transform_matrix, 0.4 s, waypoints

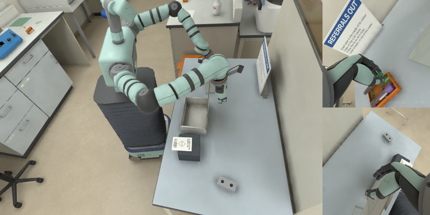R 557 -355 1086, 39 58 -72, -24 -69 -68, 40, tips 12 13 105, 18 65 106, 3 66 105. L 612 69 847, 2 4 -100, -96 27 0, 11, tips 13 -28 105, 18 -51 106, 3 -51 106. Base. Camera 356 -933 1762, -11 62 -78, 99 -2 -16
right matrix: 0.890 -0.242 0.387 0.557 -0.439 -0.691 0.575 -0.355 0.128 -0.681 -0.721 1.086; gripper: 0.040; thumb: 0.012 0.013 0.105; index: 0.018 0.065 0.106; middle: 0.003 0.066 0.105
left matrix: -0.271 -0.963 0.017 0.612 -0.962 0.271 0.042 0.069 -0.045 -0.005 -0.999 0.847; gripper: 0.011; thumb: 0.013 -0.028 0.105; index: 0.018 -0.051 0.106; middle: 0.003 -0.051 0.106
base: 0.000 0.000 0.000

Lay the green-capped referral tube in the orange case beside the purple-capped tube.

right matrix: 0.890 -0.242 0.387 0.557 -0.438 -0.691 0.575 -0.354 0.128 -0.681 -0.721 1.086; thumb: 0.013 0.013 0.105
left matrix: -0.269 -0.963 0.005 0.611 -0.963 0.269 0.033 0.070 -0.033 0.004 -0.999 0.845; gripper: 0.000; thumb: 0.015 -0.040 0.101; index: 0.017 -0.043 0.103; middle: 0.004 -0.047 0.104
